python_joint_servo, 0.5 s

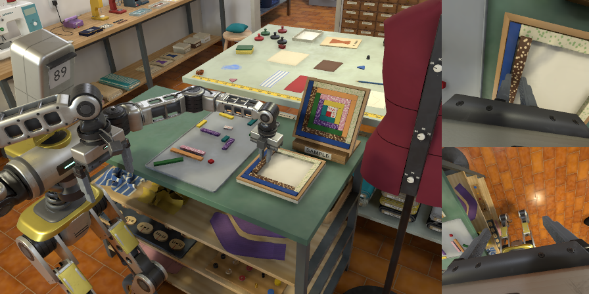R joints 150 17 -119 78 -35 98 -130, 394 -86 369, 0 0 -100, 0 -100 0, 110. L joints 85 68 -87 62 85 -94 84, 440 553 44, -12 6 -99, 99 0 -12, 18. Torso joints 320. Base. Camera 1045 -502 927, -50 66 -56, 82 56 -8
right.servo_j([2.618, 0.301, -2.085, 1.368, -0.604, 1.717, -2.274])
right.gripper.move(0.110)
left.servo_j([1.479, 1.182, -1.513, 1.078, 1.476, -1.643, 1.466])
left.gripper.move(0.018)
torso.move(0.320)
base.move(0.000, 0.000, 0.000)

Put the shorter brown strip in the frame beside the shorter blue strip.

right.servo_j([2.619, 0.302, -2.085, 1.369, -0.604, 1.716, -2.273])
left.servo_j([1.455, 1.172, -1.498, 1.023, 1.531, -1.638, 1.418])
left.gripper.move(0.000)
